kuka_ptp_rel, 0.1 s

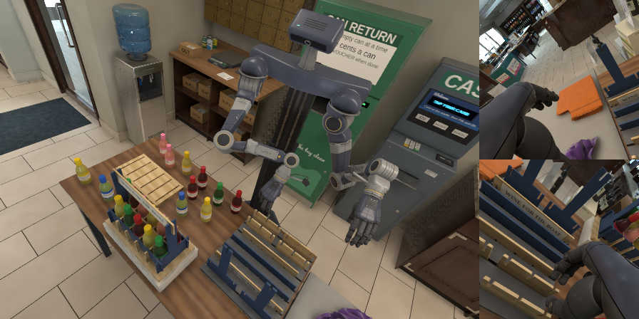R joints -13 52 -88 88 16 -102 105, 362 113 166, 0 -1 -100, 99 -15 0, 23, tips 15 29 124, 24 66 126, 6 66 125, -10 40 66, -21 39 60. L joints 80 32 -37 118 46 -91 -14, 424 411 347, 24 1 -97, -97 -4 -24, 96, tips 15 12 123, 21 -106 124, 4 -106 125, -13 -107 122, -28 -104 102. Torso joints 786. Base. Camera 1039 192 1013, -69 -27 -67, -49 86 15

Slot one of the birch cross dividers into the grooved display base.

R: PTP_REL {A1 -2.87, A2 -0.45, A3 0.48, A4 -3.93, A5 -0.01, A6 1.89, A7 1.15}
R: GRIP(22.2)
L: PTP_REL {A1 -0.06, A2 0.09, A3 0.00, A4 0.04, A5 0.00, A6 -0.05, A7 0.12}
